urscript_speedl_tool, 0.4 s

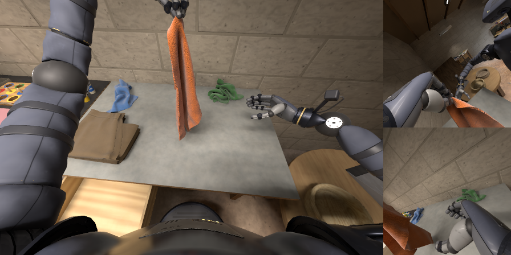R 232 344 356, -94 34 9, 9 0 100, 70, tips 15 4 124, 21 89 125, 4 89 126, -12 90 122, -28 91 108. L -32 71 383, 47 87 -17, -81 50 30, 0, tips 15 -40 125, 21 -51 126, 4 -52 126, -12 -47 122, -28 -49 109. Base. Head 0 53. Camera 1365, 0 80 61, 100 0 0

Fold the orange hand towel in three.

speedl(in_tool([0.000, 0.000, 0.000, 0.00, 0.00, 0.00]), a=5) # right
rq_move(69) # right
set_thumb([0.000, 0.000, 0.000]) # right
set_index([0.000, 0.000, 0.000]) # right
set_middle([0.000, 0.000, 0.000]) # right
set_ring([0.000, 0.000, 0.000]) # right
set_little([0.000, 0.000, 0.000]) # right
speedl(in_tool([-0.009, 0.006, -0.013, -0.01, -0.32, -0.55]), a=5) # left
rq_move(255) # left
set_thumb([0.000, 0.000, 0.000]) # left
set_index([0.000, 0.000, 0.000]) # left
set_middle([0.000, 0.000, 0.000]) # left
set_ring([0.000, 0.000, 0.000]) # left
set_little([0.000, 0.000, 0.000]) # left
set_base([0.000, 0.000, 0.000])
set_head([0.00, 0.00])
